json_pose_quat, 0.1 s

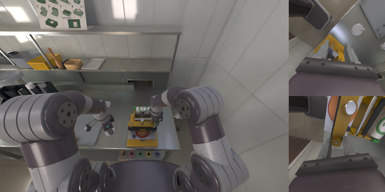R 381 -69 275, 0 0 -100, 91 42 1, 38. L 319 224 296, 0 0 -100, 82 57 0, 50. Base. Camera 24 1 879, 72 0 -69, 0 -100 0
{"right": {"position": [0.381, -0.069, 0.275], "rotation": [0.000, 0.536, 0.844, 0.003], "gripper": 0.038}, "left": {"position": [0.319, 0.224, 0.296], "rotation": [0.002, 0.465, 0.885, -0.001], "gripper": 0.050}, "base": [0.000, 0.000, 0.000]}

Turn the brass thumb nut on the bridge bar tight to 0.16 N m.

{"right": {"position": [0.381, -0.068, 0.275], "rotation": [-0.001, 0.300, 0.954, 0.003]}}
